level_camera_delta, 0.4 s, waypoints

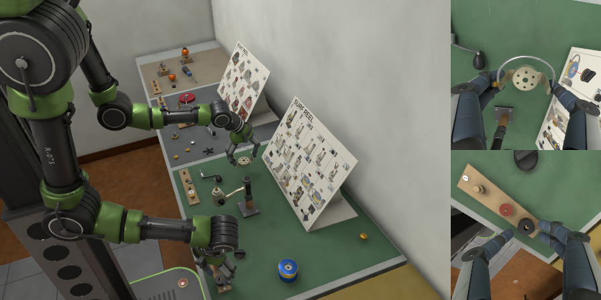R -114 899 548, 10 99 0, 89 -9 -45, 40, tips 0 -29 146, 12 28 147, -12 28 147. L -18 859 1017, 0 100 0, 94 0 33, 69, tips 0 44 145, 12 -42 147, -12 -42 147. Base. Camera 1725, -6 62 78, 99 10 0

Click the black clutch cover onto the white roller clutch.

R501515500500500500501t500500500i500500500m500500500 L500500500500500500485t500492499i500509499m500508499 B500500500
